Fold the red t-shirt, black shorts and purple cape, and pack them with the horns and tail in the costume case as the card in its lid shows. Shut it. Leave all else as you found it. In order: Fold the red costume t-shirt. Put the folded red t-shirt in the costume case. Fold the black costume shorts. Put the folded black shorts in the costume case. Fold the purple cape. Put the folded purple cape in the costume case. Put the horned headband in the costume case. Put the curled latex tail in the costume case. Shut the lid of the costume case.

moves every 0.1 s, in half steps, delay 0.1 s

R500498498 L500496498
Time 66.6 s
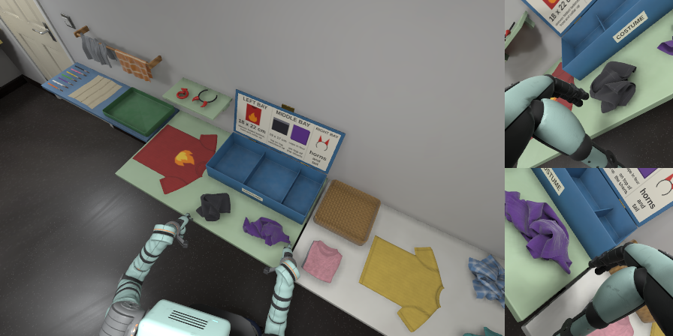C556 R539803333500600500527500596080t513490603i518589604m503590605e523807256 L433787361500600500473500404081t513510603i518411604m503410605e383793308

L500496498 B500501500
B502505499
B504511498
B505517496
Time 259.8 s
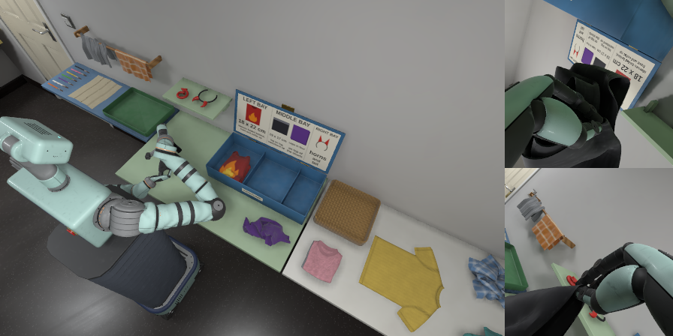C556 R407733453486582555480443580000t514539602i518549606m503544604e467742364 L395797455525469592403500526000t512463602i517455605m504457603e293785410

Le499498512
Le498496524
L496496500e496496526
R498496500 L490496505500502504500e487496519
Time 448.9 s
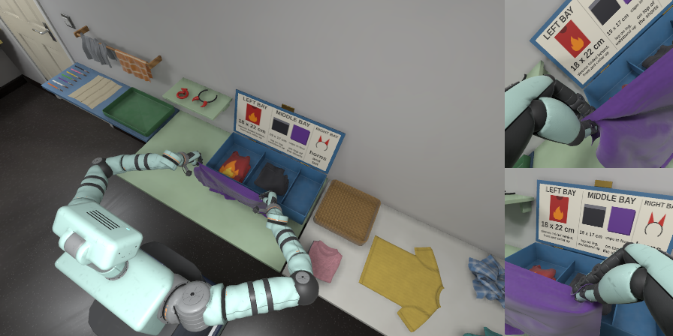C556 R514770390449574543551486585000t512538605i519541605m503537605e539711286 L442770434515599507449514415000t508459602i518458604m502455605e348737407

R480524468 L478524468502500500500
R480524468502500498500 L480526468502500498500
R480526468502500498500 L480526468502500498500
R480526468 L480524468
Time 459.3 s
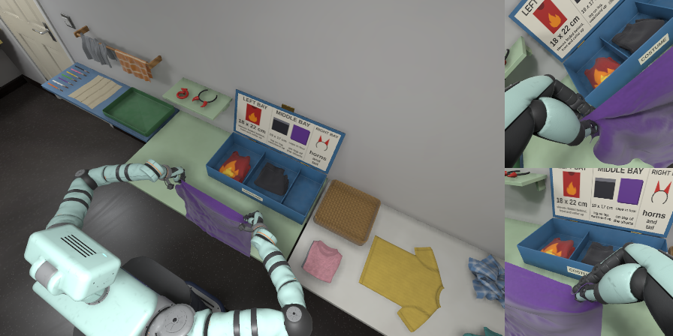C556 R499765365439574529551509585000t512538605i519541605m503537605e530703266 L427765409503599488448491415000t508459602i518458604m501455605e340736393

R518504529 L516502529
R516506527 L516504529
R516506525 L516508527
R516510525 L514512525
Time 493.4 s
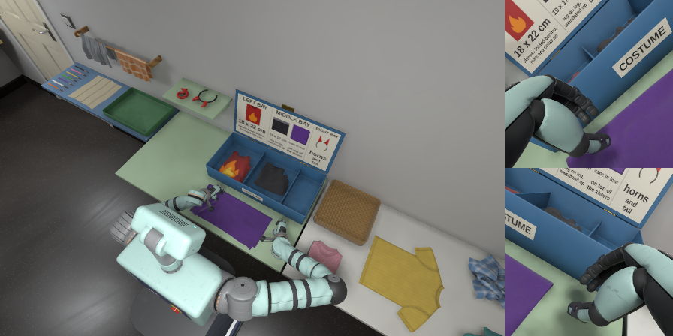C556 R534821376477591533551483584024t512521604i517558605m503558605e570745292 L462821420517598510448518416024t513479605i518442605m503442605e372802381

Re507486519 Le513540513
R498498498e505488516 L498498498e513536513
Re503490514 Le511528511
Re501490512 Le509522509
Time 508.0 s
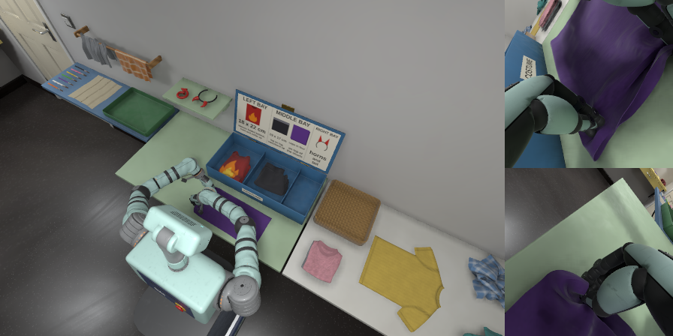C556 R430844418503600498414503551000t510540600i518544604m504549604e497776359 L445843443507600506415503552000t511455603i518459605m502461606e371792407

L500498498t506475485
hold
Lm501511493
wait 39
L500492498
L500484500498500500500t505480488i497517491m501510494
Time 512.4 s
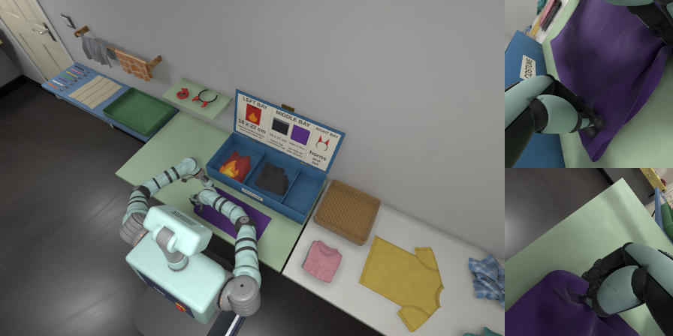C556 R430844418503600498414503551000t510540600i518544604m504549604e497776359 L445843443507600506415503552000t511452602i518461604m503462605e371792407

L498478500496500498500t504488493i498511494m501505496
L496478500496500498500t502499499i499505498m500502498
L490482503494500496500t501514502i500493501m500492501
L483486507492500495500t500512503i500496500m499496500
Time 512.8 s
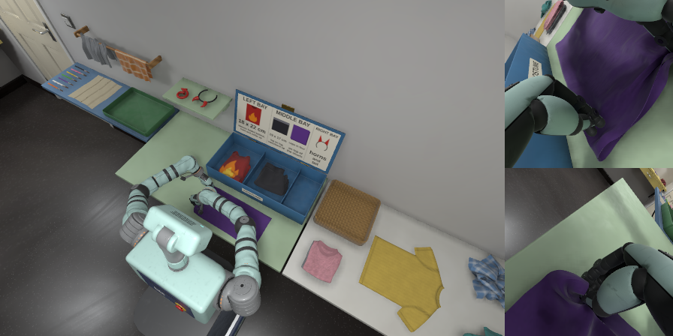C556 R430844418503600498414504551000t510540600i518544604m504549604e497776359 L444839444508600503415505552000t512453602i519460605m503460605e370791407

L481490507494500496500t500517503i501492500m499491501
L485494507496500496500t500521504i501485501m499487501
L492506501t500524504i501481503m500484502
L498514498t500530504i502477503m500479502
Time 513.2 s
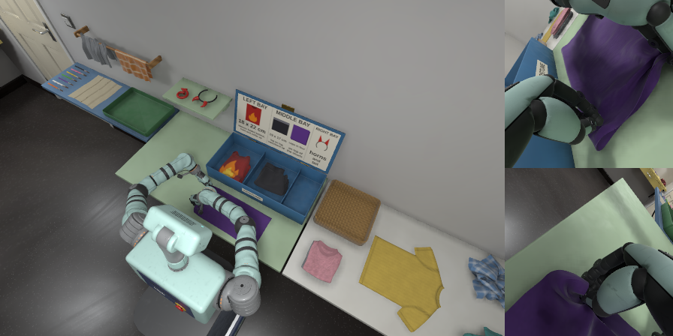C556 R430844418503600498414504551000t510540600i518544604m504549604e497776359 L441839445512599499415511551004t511466603i519450605m502449606e369790407

L500516498t500524501i500482501m501484500
L500514498t500515500
hold
Li499499500
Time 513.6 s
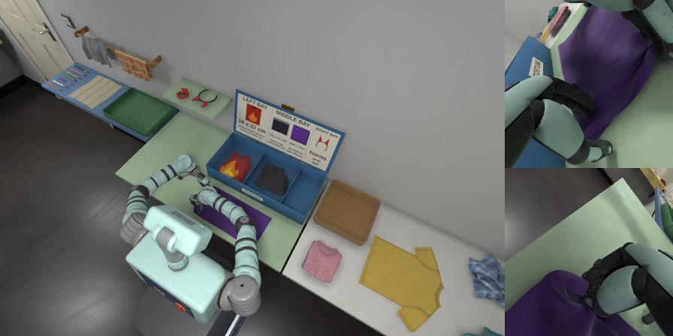C556 R430844418503600498414503551000t510540600i518544604m504549604e497776359 L441842445512599499415510551042t511488604i519433606m503434606e370792407

Lm500499500
Lt501500501i499500500
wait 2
L502498496
L504498496
hold
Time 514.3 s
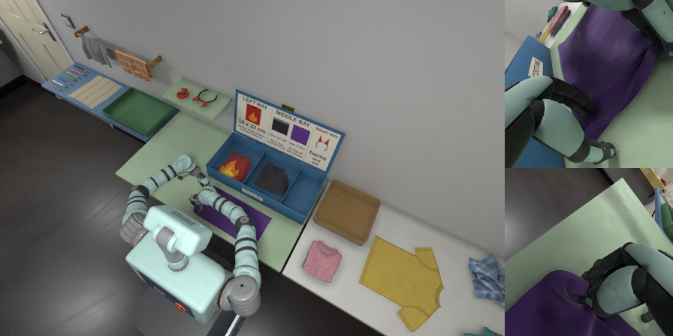C556 R430844418503600498414503551000t510540600i518544604m504549604e497776359 L441843445512599499415510551044t512489605i518432606m503432606e370792407

hold
L500496498
hold
L500498498
L500500498
L500502498
hold
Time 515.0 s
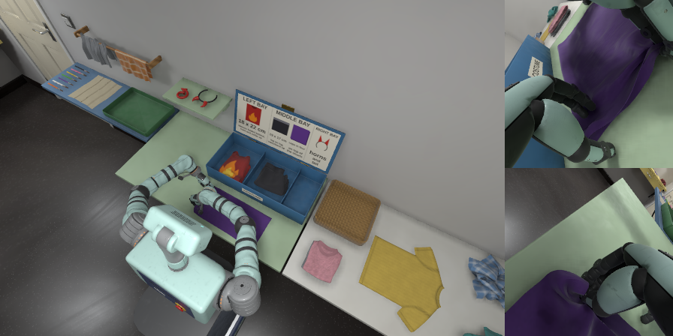C556 R430844418503600498414503551000t510540600i518544604m504549604e497776359 L441843445512599499415510551044t512489605i518432606m503432606e370792407

hold
L500504498
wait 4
Lt500498500i500502500m500501500
L500502496500500500500t501493499i499504499m500503499
L502502496500500502500t501486498i499509499m500506499
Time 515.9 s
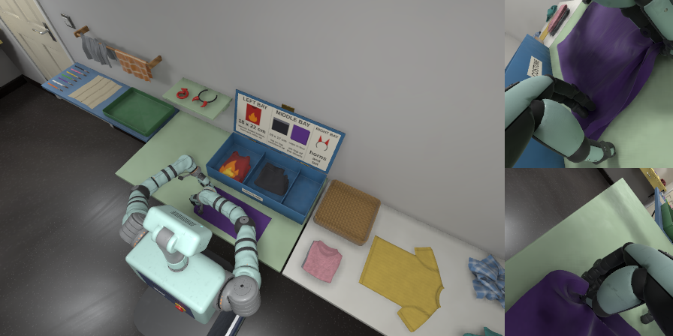C556 R430844418503600498414503551000t510540600i518544604m504549604e497776358 L441843445511599500415509551043t512489605i518433606m503433606e370792407

L502504496500500502500t502476495i499514497m500509498
L502502496500500502500t502478495i500514497m500509498
L502500494t501483495i500512497m500508498
L504498494t500497500i500504500m500505500
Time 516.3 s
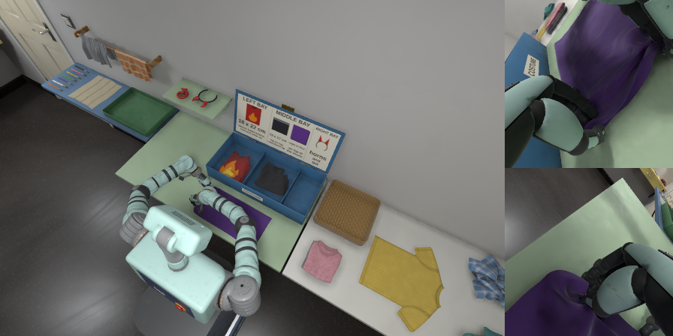C556 R430844418503600498414503551000t510540600i518544604m504549604e497776359 L442844445509600500415508552009t514466600i517448603m503443603e371792407

L504498496500500498500t498516505i500492503m500498502
L502500496498500496500t498514505i500492503
L502502496t500503502i500499501m500499501
L500504498498500498500t501494498i500508498m500503499
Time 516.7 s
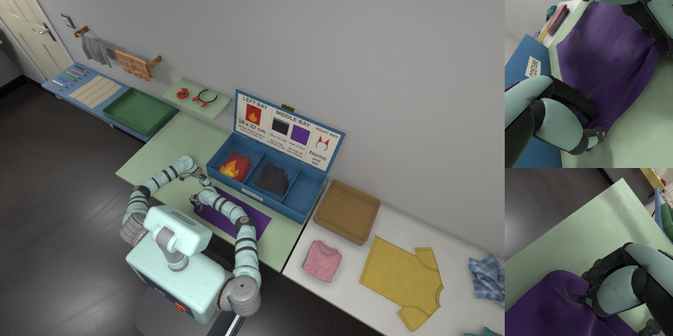C556 R430844418503600498414503551000t510540600i518544604m504549604e497776359 L443844444511599499415510551014t513470603i517444605m503443605e371792407

L502504498498500496500t502486495i500513496m500507498
L504502496498500496500t503480491i500515494m500509497
L502500494498500496500t502485493i500511496
L502500494496500496500t502484492i499512495m500505498
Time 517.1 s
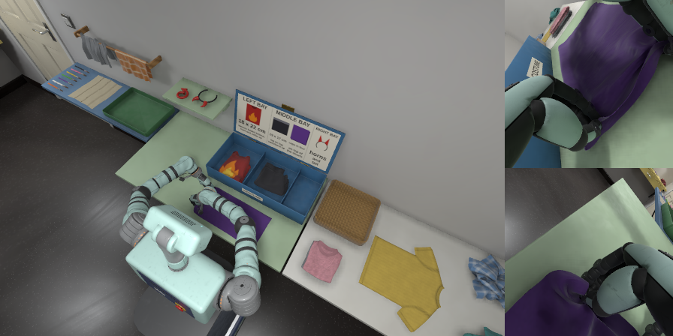C556 R430844418503600498414503551000t510540600i518544604m504549604e497776359 L443844444513599498415513551000t514462600i518452603m503450603e371793406

Lt502483492i499513495m501504499
L502500496498500496500t502482491i499514494m501505498
L502502496498500496500i499515494m500506499
L502502496498500498500t503483491i499516493m500506498
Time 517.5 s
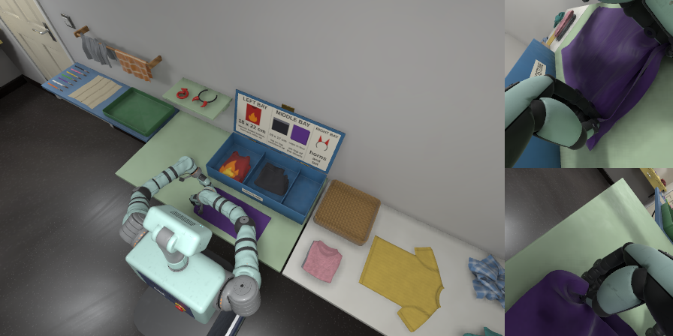C556 R430844418503600498414504551000t510540600i518544604m504549604e497776359 L443844444517598496415517551000t513459600i518452603m504451603e371794406

L502502498i500516493m500507498
L502502500500500498500t506482491i500517493
Lm500507497
L500502498t506482490i501517492m501508496
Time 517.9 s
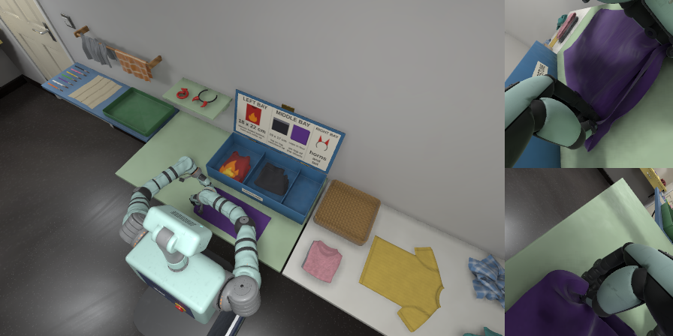C556 R430844418503600498414503551000t510540600i518544604m504549604e497776359 L444844444519598495416519551000t510459600i517454604m503451604e372794406

Lt505482490i498517492m501509496
L500502498
Lt506482490
Lm500510496
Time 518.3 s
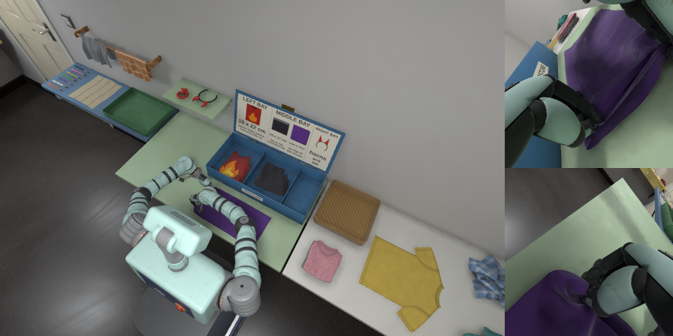C556 R430844418503600498414504551000t510540600i518544604m504549604e497776359 L444844444519598495416519551000t510457600i519457604m504451605e372794406

Lt507482490m500511495
Li498513493
hold
Lm501512495
Li499514493
hold
Lt507482490i499513493
Lm500513494
R500498496
hold
Li499513493
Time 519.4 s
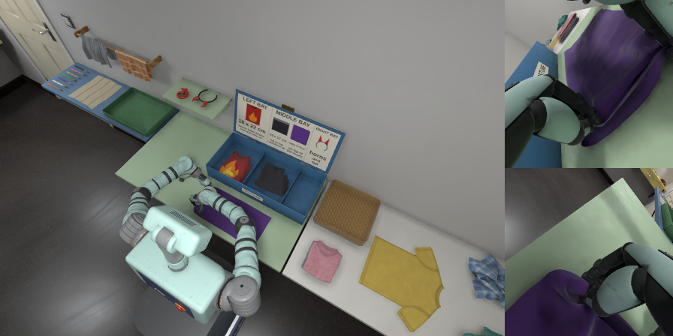C556 R430844418503600498414504551000t510540600i518544604m504549604e497776359 L444844444519598495416519551000t508456600i517460603m503449606e372794406

Lt508482489
R500494496 L500500498
R500488496502500502500 L500494498502500502500
R500480496 L502484500502500504500
R502472494502502502500 L504472498504500504500
R503468492502502504500 L506466494506500502500
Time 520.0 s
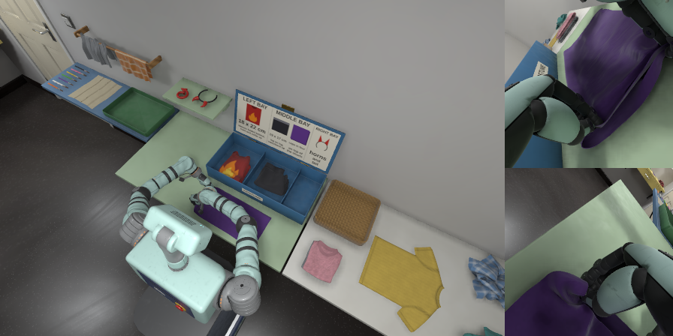C556 R430842418502600499414502551000t510541600i518544604m504549604e499775359 L444843444517598495416517551000t508456600i517460603m503449606e371794406

R505468490502500504500 L506466494504500502500
R505468490502500504500 L506466494504500502500
R507470492502500504500t507520489 L508468495504500502500
R509470491502500504500 L510468495504500502500
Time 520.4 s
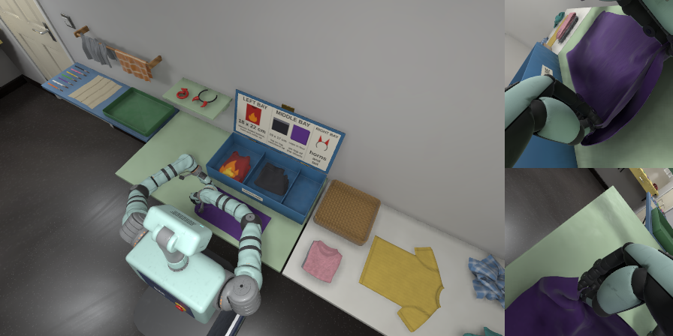C556 R431835417499600500415499552000t509541600i518544604m504549605e505770360 L445835443515599499415513551000t508456600i517460603m503449606e369790407

R509470489502500504500 L513468493504500502500
R511474489502500504500m500490495 L511472493
R509480491 L509478493502500502500
R505486492502500502500t507520489 L506486494
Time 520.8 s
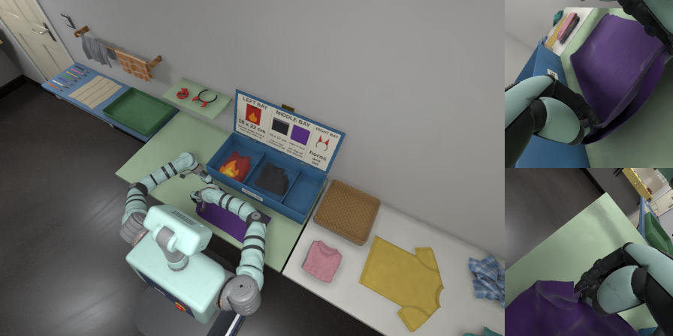C556 R433830416497600502415496552000t509541601i518544604m503550605e510768360 L447830442514599500415511551000t508456600i517460603m503449606e368788408

Ri498485492
R500496496
Rm502489495
hold
R502492494 L504490496502500500500
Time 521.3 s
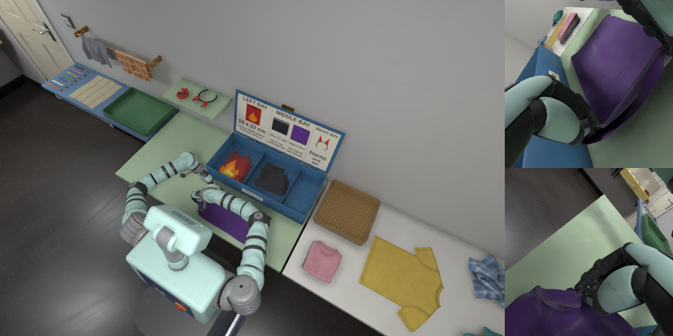C556 R433829416496600502415495552000t509541601i518544604m503550605e511767360 L448829441513599501415511551000t508456600i517460603m503449606e368787409

R509482491 L511480493
R517472485502500502500i498485492 L519470487504500500500
R526464480504498506500e540478495 L527460484506500502500
R530460476504498506500e547476491 L534456480506500502500
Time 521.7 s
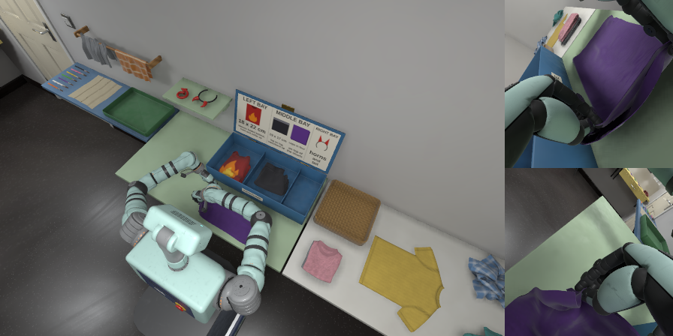C556 R435826415495600503415494552000t509541601i518543604m504550605e515765360 L450826440513599502415510551000t508456600i517460603m503449606e368786409

R532462476504500506500t507520488 L536456479506500500500
R532466476502500506500 L536460479506500500500
R534468474502500504500 L536466477506500502500
R536472473502500504500 L538470477506500502500
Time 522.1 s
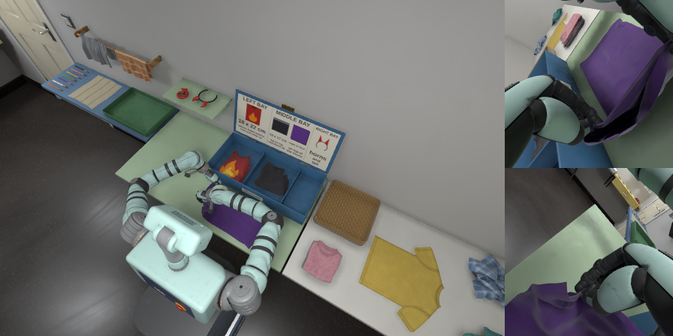C556 R442818410491599506415489551000t509541601i518543603m504550605e526761357 L457818436511599506415506552000t508456600i517460603m503449606e371783412

R536478473502500506500 L540472475504500502500
R538480471504500506500 L542476473504500502500
R540480471504500504500 L544478473506500502500
R542482469502500504500 L544478473506500502500
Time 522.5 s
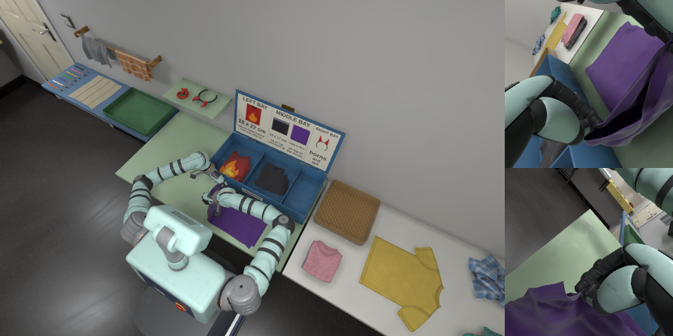C556 R451813405487599508415484551000t509541601i518543603m504550605e537759352 L465813431509599509415503552000t508456600i517460603m503449606e376781415

R542482469502500506500 L546480471506500502500
R544484469502498506500 L546482471506500502500
R545488467502498504500 L548484470504500502500
R545490467504500504500 L548486470504500502500
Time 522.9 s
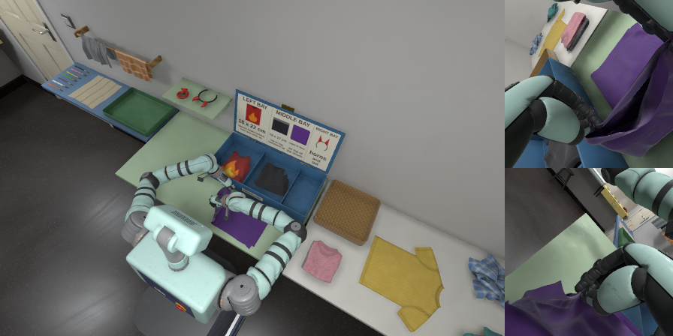C556 R462809399483598511416480550000t509541601i518543603m504550605e550758342 L476809424506599513415498552000t508456600i517460603m503449606e387779418

R544492469504500506500 L546490471506500502500
R544496469502500506500 L546494471506500502500
R544500469502500504500 L546498471506500502500
R544504469502500504500 L546500471506500502500
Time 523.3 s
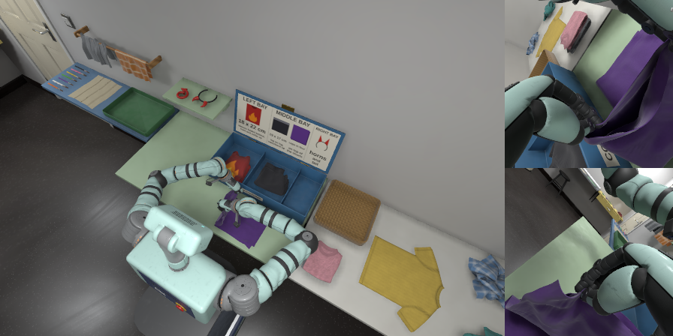C556 R470808394479597513417475550000t509541601i518543603m504550605e556758334 L485808419504599516415495552000t508456600i517460603m503449606e394778419

R544506469504500506500 L546502471506500502500
R545508467504500506500 L546506471e553510490
R545510467502500504500 L546508471506500502500
R542512469502500504500 L546510471506500502500
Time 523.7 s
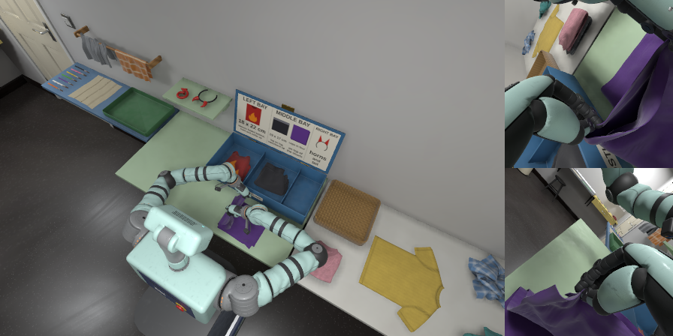C556 R480809387475596516418471549000t509541601i518543603m504550605e564760322 L495809413502598519415492552000t508456600i517460603m503449606e405779418

R540514471502500504500 L544512473506500500500
R538516473504498506500 L542514475506500502500
R538518473504498506500 L540514477506500502500
R536520475504500504500 L538516477506500502500
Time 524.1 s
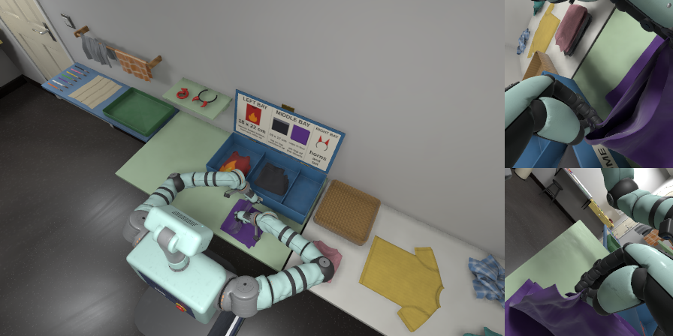C556 R490812382471594518419466548000t509541601i518543603m504550605e568763310 L505812407500597522415488551000t508456600i517461603m503449606e416780415

R534524474504500506500 L536520479506500502500
R534530476502500506500 L534526480508500503500
R532534476502500506500 L532532480508502503500
R530538478504500506500 L532536480506502502500
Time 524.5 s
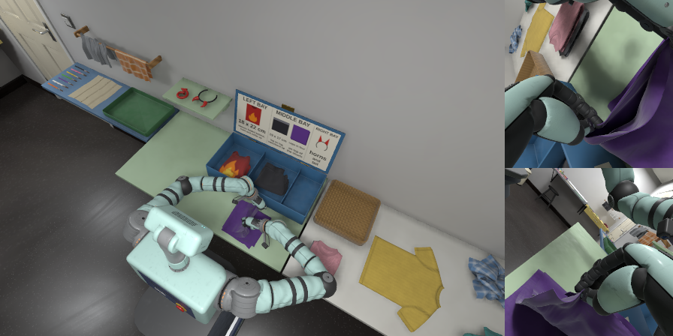C556 R498818377467592520421462547000t509541601i518543603m504550605e569770299 L514818402497596526416484551000t508456600i517461603m503449606e425781412

R528542478504500506500 L529538482506500502500
R523538482504500504500 L525536486506500502500
R517530485504500502500 L519528489506500500500
R509520491502500502500 L510518495t508481489
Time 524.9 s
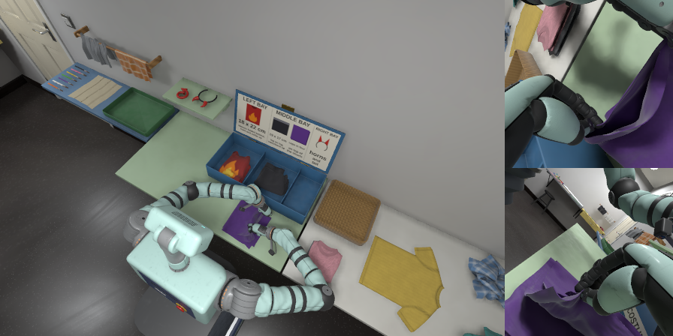C556 R505826373463590522423457546000t509541601i518543603m504550605e567778290 L520826397495595530416480551000t508456600i517461603m503449606e432783406

R502508494
hold
hold
hold
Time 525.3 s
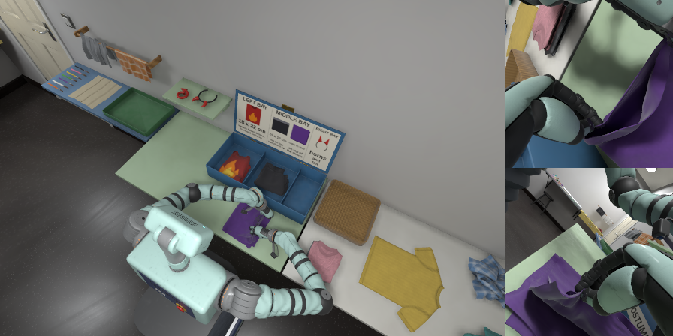C556 R506829372462589523423455546000t509541601i518543603m504550605e566780288 L522829396495595531416479551000t508456600i517461603m503449606e434784405

R498504498e500500504 L500502500
R500510496e498504502 L502508500502500502500
R502516494500500502500e494512496 L504514498
R504522494 L504520498504500502500
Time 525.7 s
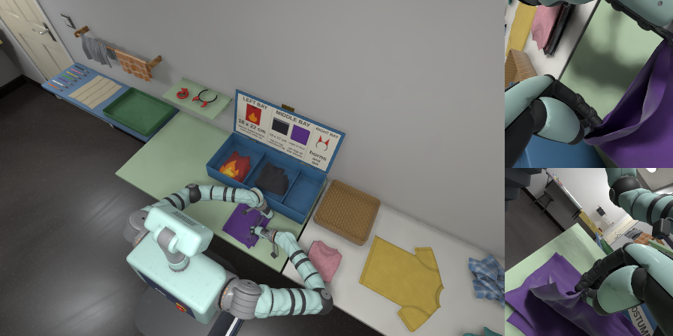C556 R507830372462589523423455546000t509541601i518543603m504550605e566780288 L522830396494595531416478551000t508456600i517461603m503449606e434784404

R502524494502500502500 L502522500504500502500
R500526496502500502500 L500522500
R498526496502500504500 L500522500504500500500
R496524498502500504500 L498522502
